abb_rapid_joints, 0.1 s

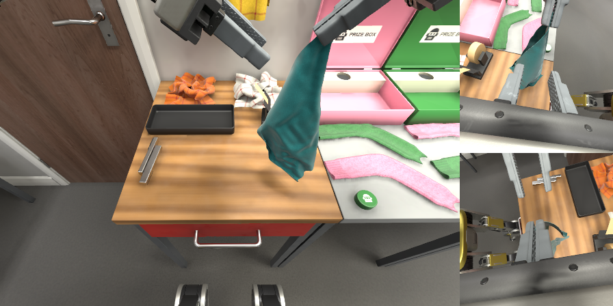R joints 77 49 -40 109 -63 90 -24, 385 -118 1146, 0 70 -71, 100 0 0, 2. L joints 91 36 -68 109 -68 61 -16, 390 -35 1122, 0 -77 -63, -100 0 0, 36. Torso joints 383. Base. Head 0 52. Camera 115 0 1249, 62 0 -79, 0 -100 0
T_ROB_R: MoveAbsJ [77.2,49.0,-40.1,109.0,-62.9,90.5,-23.7], vmax, fine, tool0;
T_ROB_R: g_MoveTo 1.7;
T_ROB_L: MoveAbsJ [91.4,35.7,-68.4,109.2,-68.4,61.4,-15.8], vmax, fine, tool0;
T_ROB_L: g_MoveTo 36.2;
Set_torso [382.9];
Set_base [0.0,0.0,0.0];
Set_head [0.0,52.0];

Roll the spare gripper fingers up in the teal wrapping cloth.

T_ROB_R: MoveAbsJ [77.2,49.0,-40.1,108.9,-62.9,90.5,-23.7], vmax, fine, tool0;
T_ROB_R: g_MoveTo 0.0;
T_ROB_L: MoveAbsJ [96.8,29.8,-69.3,104.5,-68.2,65.7,-12.3], vmax, fine, tool0;
